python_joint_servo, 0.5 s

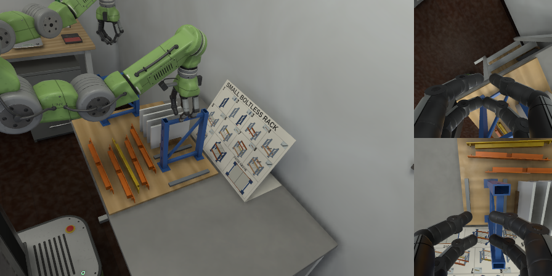R joints -4 13 55 50 106 163 21, 576 -166 286, -1 -1 -100, 1 100 -1, 22, tips 18 -22 145, 18 16 145, -18 16 145, -18 -16 145. L joints 27 8 69 39 114 155 -126, 518 415 299, 0 0 -100, 84 -55 1, 6, tips 18 16 145, 18 -7 143, -18 -7 144, -18 7 144. Torso joints 837. Base. Camera 167 -836 872, 47 59 -65, 84 -52 13
right.servo_j([-0.065, 0.234, 0.952, 0.866, 1.857, 2.843, 0.363])
right.gripper.move(0.022)
right.move_thumb(0.018, -0.022, 0.145)
right.move_index(0.018, 0.016, 0.145)
right.move_middle(-0.018, 0.016, 0.145)
right.move_ring(-0.018, -0.016, 0.145)
left.servo_j([0.466, 0.136, 1.203, 0.680, 1.994, 2.707, -2.195])
left.gripper.move(0.006)
left.move_thumb(0.018, 0.016, 0.145)
left.move_index(0.018, -0.007, 0.143)
left.move_middle(-0.018, -0.007, 0.144)
left.move_ring(-0.018, 0.007, 0.144)
torso.move(0.837)
base.move(0.000, 0.000, 0.000)

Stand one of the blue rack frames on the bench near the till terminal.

right.servo_j([-0.112, 0.408, 0.714, 0.914, 1.944, 2.753, 0.495])
right.gripper.move(0.028)
right.move_thumb(0.018, -0.022, 0.147)
right.move_index(0.018, 0.022, 0.147)
right.move_middle(-0.018, 0.022, 0.147)
right.move_ring(-0.018, -0.022, 0.147)
left.servo_j([0.466, 0.135, 1.204, 0.679, 1.993, 2.708, -2.197])
left.gripper.move(0.014)
left.move_thumb(0.018, 0.015, 0.147)
left.move_index(0.018, -0.015, 0.147)
left.move_middle(-0.018, -0.015, 0.146)
left.move_ring(-0.018, 0.014, 0.146)
